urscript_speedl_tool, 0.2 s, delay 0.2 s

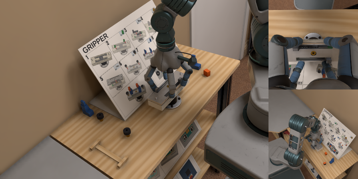R 35 637 770, 0 100 1, -100 0 -9, 82, tips 0 -50 157, 51 0 157, 0 51 158, -51 0 157. Base. Camera 722, -9 64 77, 99 14 0

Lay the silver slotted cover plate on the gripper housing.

speedl(in_tool([0.000, 0.000, 0.000, 0.00, 0.00, 0.00]), a=5)
rq_move(148)
set_thumb([0.000, 0.000, 0.000])
set_index([0.000, 0.000, 0.000])
set_middle([0.000, 0.000, 0.000])
set_ring([0.000, 0.000, 0.000])
set_base([0.000, 0.000, 0.00])
